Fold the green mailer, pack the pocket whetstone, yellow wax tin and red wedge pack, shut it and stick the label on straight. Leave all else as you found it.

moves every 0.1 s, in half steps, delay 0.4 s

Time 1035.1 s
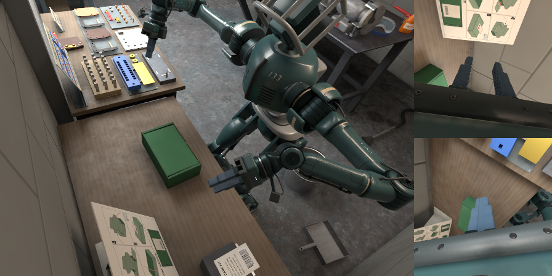C549 R458655475480590460535544582000e500635559 L519651333413544477458410488035e640637331

B462469536
B462469537
B466472534
B472477528
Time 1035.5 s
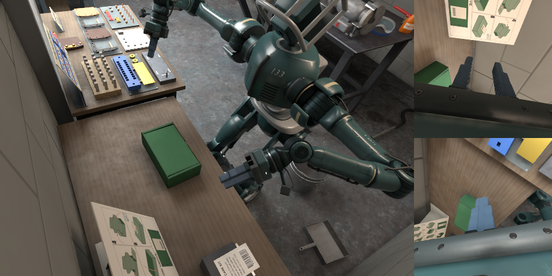C549 R461655477482590460531544584000e499635562 L529652338415544472458410486035e647637339

B482485518
B493494507
L498504496500500500500
hold
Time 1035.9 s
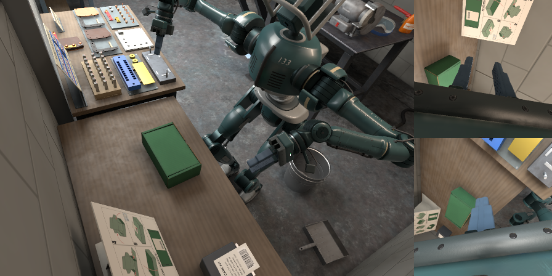C549 R466655482486590458522544587000e495635571 L549651351418544463460410482035e667637366

hold
hold
hold
hold
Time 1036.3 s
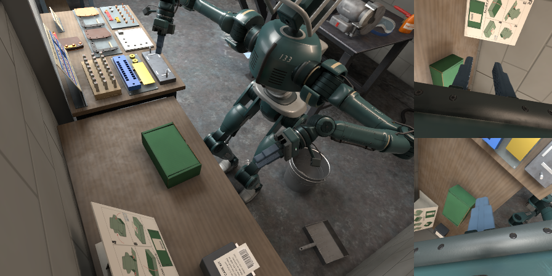C549 R467655483487590458520544587000e493635574 L552652354419544461461410481035e672637374

R500504500 L500504500
R500512500e500512500 L500512500e500512500
R500526500e500528500 L500526500e500528500
R500540500e500540500 L500540500e500540500
R500550500e502544501 L500550500e500544500
R500552500e503544503 L500552500e502544501
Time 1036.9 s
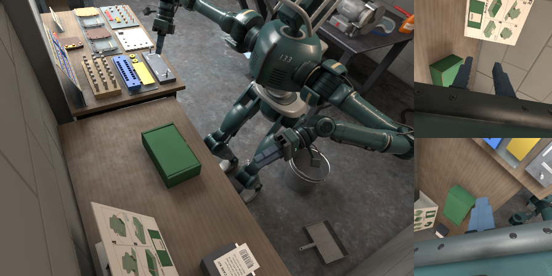C549 R467655483487590457520544587000e493635574 L552652354419544462461410481035e672637374

R500548500e502544501 L500548500e500544500
R500544500e500544500 L500542500e500544500
R500542500e500546500 L500544500e500544500
R500540500e500544500 L500542500e500542500
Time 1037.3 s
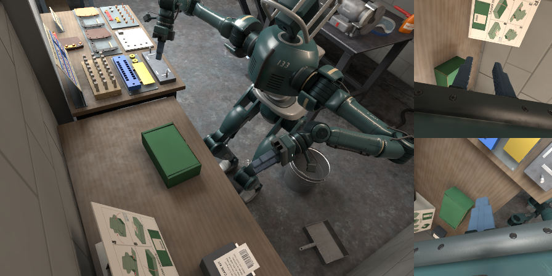C549 R467662483487590458520544587000e494642574 L552658354419544461461410481035e672644374

R500542500e500540500 L500540500e500542500
R500544500e500542500 L500542500e500544500
R500542500e500544500 L500544500e500544500
R500542500e500544500 L500544500e500544500
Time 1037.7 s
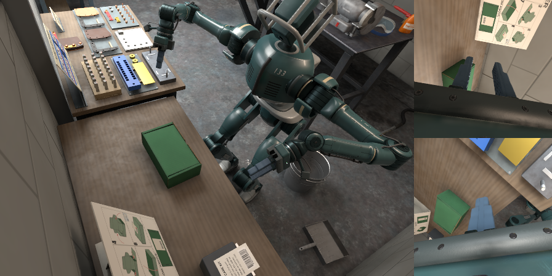C549 R467673483487590457520544587000e494652574 L552669354419544462461410481035e672654374

R500538500e498544499 L500538500e500542500
R500528500e498540496 L500528500e498538499
R500516500e497524497 L500516500e498524499
L500504500
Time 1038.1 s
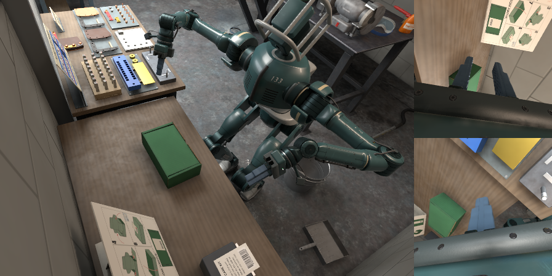C549 R467683483487590457520544587000e494661574 L552679354419544462461410481035e672663374

hold
hold
hold
L502502494
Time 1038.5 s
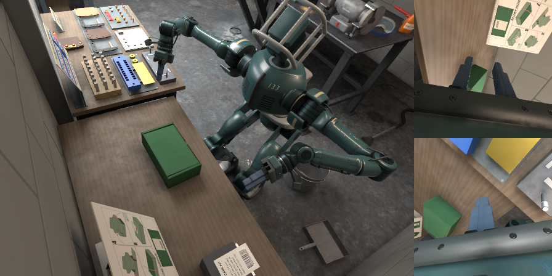C549 R467689483487590458520544587000e493669574 L552685354419544461461410481035e672671374

L517500465497498503500
L534500432498498506500
R500500500 L544502414496496507500
L544500411496496507500
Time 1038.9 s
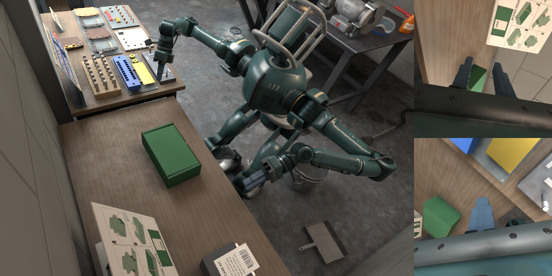C549 R467689483487590457520544587000e493669574 L552685354419544461461410481035e672671374

L542500413496496507500
L542500413496496507500
L541502411494496508500
L536506410494496508500
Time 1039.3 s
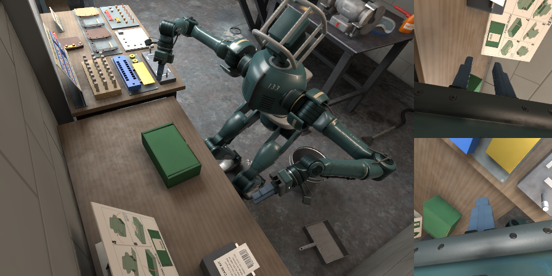C549 R467689483487590457520544587000e493669574 L559685340418539459465408482035e676676377

L516516422
L494528432497498503500
L472538450
L463542466
